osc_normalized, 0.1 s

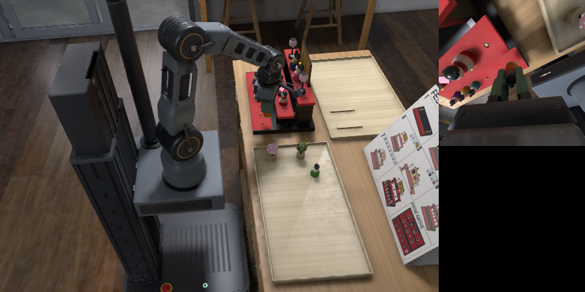R 357 173 105, 0 -1 -100, -42 -91 1, 17. Base. Camera 175 -831 962, 0 70 -72, 100 -6 -6

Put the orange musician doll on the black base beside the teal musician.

[-0.019, 0.151, -0.029, 0.002, 0.004, 0.146, 0.76, 0.000, 0.000, 0.000]
